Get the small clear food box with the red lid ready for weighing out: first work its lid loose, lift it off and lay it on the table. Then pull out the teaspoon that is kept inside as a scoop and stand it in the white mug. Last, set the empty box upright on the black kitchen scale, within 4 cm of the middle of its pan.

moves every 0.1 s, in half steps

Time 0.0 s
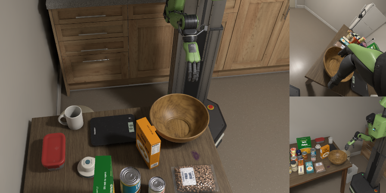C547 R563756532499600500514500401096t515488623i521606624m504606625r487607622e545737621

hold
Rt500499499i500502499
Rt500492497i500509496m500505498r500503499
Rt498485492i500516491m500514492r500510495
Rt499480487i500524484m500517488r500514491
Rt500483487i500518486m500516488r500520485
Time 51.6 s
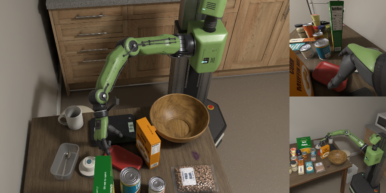C547 R476794451551584481461503408072t515488622i516603625m506546586r489542585e488737548

hold
Rm500498493r501501490
Rr500500497
hold
R493498504494498501500t500513502i500492502
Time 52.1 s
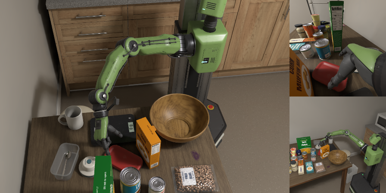C547 R476794451551584481461503408071t515488623i515605624m506543574r490540566e488737548

R478494510485496506500t500517502i500489502
R457492517472494511500t500515501i500488501
R442492523459494518500t500510500i500489500
R440498523452496524500t500509499i500490499
R445504518450500531500t500513500i500489500
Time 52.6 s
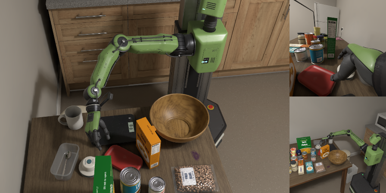C547 R463792455539581456467467411041t515509624i515586625m506543574r490540566e477745562

R455506509451506535500t500512500i500489500
R463508501455512536500t500511500i500488500
R468506496462520538500t500509500i500488500
R470504489469526539500t500501499i500496499
R474502486474532537500t500499500i499498500
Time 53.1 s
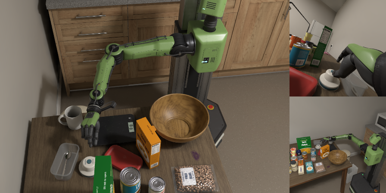C547 R452793453503567426473429435021t515522624i515572625m506543574r490540566e469769575

R473502484482536535500t501500500i500498500
R473496482492540535500t501507499i501492499m500500499r500500498
R475494482500540531500t500501500i500499500m500500501r500501500
R475492482509540527500t500506499i500494499m500500499r500500499
R477490481518538524500t499500501i499502501m500500501r500500501
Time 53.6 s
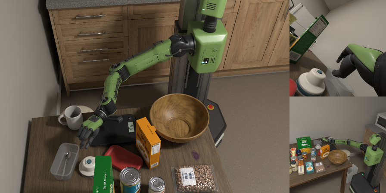C547 R444792448459561432473421446016t515525624i515568625m506543574r490540565e475795569

R477490483526534520500t500504500i500496500m500501500
R478488485533530516500t500498501i500502501m500500501
R476488487540524513500i500501500
R477490491546518509500t500498500
R475494498551512506500
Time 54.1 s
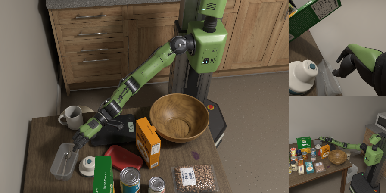C547 R438791446440571463468436430017t515524625i516569626m506543574r490540566e488801548

R475500506554508503500
R477506514557500498500
R481512521559494496500
R486516526558488492500
R491520529553484489500
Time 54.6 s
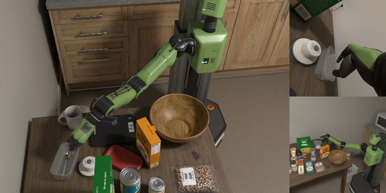C547 R433794451442582502469480407017t515524624i515569625m506543574r490540566e496787533

R499518527543484489500
R503514522531486492500
R503508514519490495500
hold
hold
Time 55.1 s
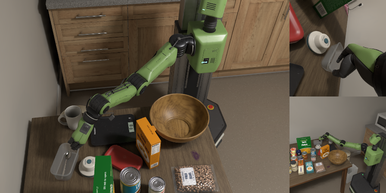C547 R433797456446583516479506402017t515524624i515569625m506543574r490540566e498778530

R500500500
hold
R498506500500502498500
R493520504500504494500
R487530505502506491500
R483532506
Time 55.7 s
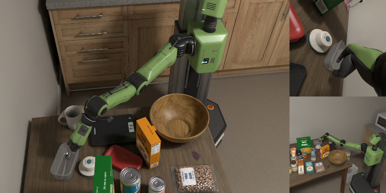C547 R431802457451585518477507403017t515524624i515569625m506543574r490540566e498777530

R483530504501502498500
R486524503
R490516502
hold
hold
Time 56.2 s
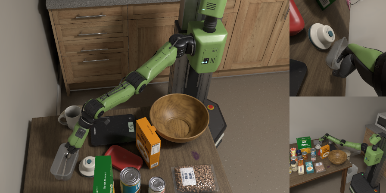C547 R428807458451585519476508403017t515524624i515569625m506543574r490540566e497776530

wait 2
Rt500504500i500496500
Rt500505500i500495500
Rt500505500
Rt500504500i500495500
Rt500504500i500495500
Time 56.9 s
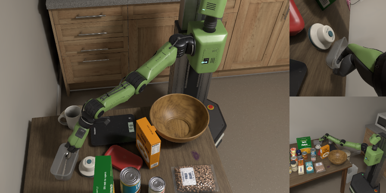C547 R428807458451585519476508403008t515530624i516564626m506543574r490540566e497776530

Rt500504500i500495500
Rt500504500i500494500
Rt500504500i501494500
Rt500504500i501494500
Rt500505500i501494500
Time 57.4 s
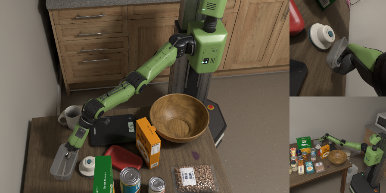C547 R428807458451585519476508403000t515535625i516555626m506543574r490540566e497776530

Rt499505500i500495500
Rt500504499i500495498
Rt501510496i502489495m500500497r500500498
Rt502516493i503484492r500500497
Rt502516494i503484493m500500497
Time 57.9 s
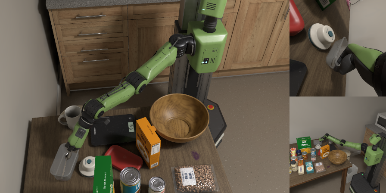C547 R428807457451585519476508403000t516538624i517553625m506543572r490540564e497776530

Rt501516494i503484493m500500497r500500497
Rt501515495m500500497r500500497
Rm500500497
Rm500500497r500500497
hold
R503502505500504502500m500500497r500501497
R507502513502510501500
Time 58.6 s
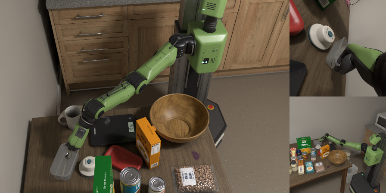C547 R428806457451585519476507403000t516538624i517553625m506543567r490540559e497777530

R513502526502518500500m500500497r500501498
R519500534499526496500
R522500540499532494500
R521498542498534490500m500501499r500501499
R521498542495536489500
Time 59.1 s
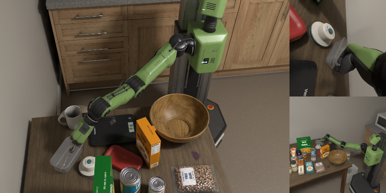C547 R433807466459587528454507411000t516539624i517553625m506544564r490542557e495787534

R520500540495536489500
R520502538496536491500
R518500537496532491500
R513500528496526493500
R509500520499518494500
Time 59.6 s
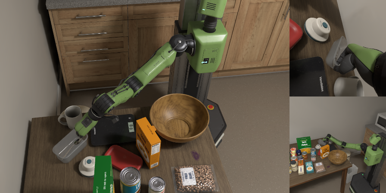C547 R439806475475591532431507428000t516538624i517553625m506544563r490542556e492791538

hold
hold
hold
R501500504500506498500
R502500508497512497500
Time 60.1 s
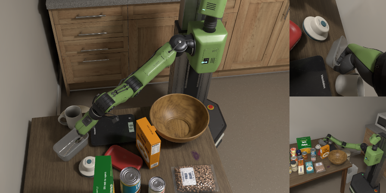C547 R439806477478592533428507432000t516538624i517553625m506544563r490542556e492791539

R501500512495518495500
R501500512494522493500
R501500512494520493500
R502500508497514495500
R501500506498508499500
